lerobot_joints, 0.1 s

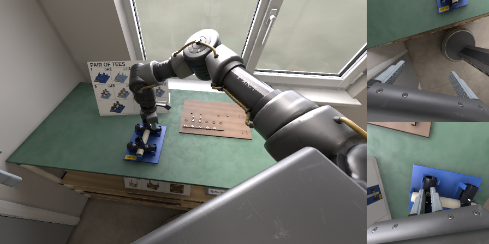R joints 94 3 -121 71 -61 14 77, 590 -90 78, 0 0 -100, -99 13 0, 15. L joints 136 42 -120 127 -73 28 -69, 420 290 334, 0 0 -100, -87 -50 0, 110. Torso joints 766. Base. Camera 119 -32 656, 57 -27 -77, -43 -90 0
{"right_j1.pos": 94.0, "right_j2.pos": 3.3, "right_j3.pos": -121.3, "right_j4.pos": 70.8, "right_j5.pos": -61.5, "right_j6.pos": 13.6, "right_j7.pos": 77.3, "right_grip.pos": 13, "left_j1.pos": 136.2, "left_j2.pos": 42.1, "left_j3.pos": -119.5, "left_j4.pos": 127.2, "left_j5.pos": -72.6, "left_j6.pos": 28.2, "left_j7.pos": -69.4, "left_grip.pos": 100, "t1.pos": 765.9, "forward.pos": 0.0, "left.pos": 0.0, "turn_left.pos": 0.0}

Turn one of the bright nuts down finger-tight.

{"right_j1.pos": 93.1, "right_j2.pos": 3.8, "right_j3.pos": -119.2, "right_j4.pos": 70.4, "right_j5.pos": -63.3, "right_j6.pos": 12.2, "right_j7.pos": 85.6, "right_grip.pos": 8, "left_j1.pos": 136.1, "left_j2.pos": 42.1, "left_j3.pos": -119.5, "left_j4.pos": 127.2, "left_j5.pos": -72.6, "left_j6.pos": 28.1, "left_j7.pos": -69.3, "left_grip.pos": 100, "t1.pos": 766.0, "forward.pos": 0.0, "left.pos": 0.0, "turn_left.pos": 0.0}
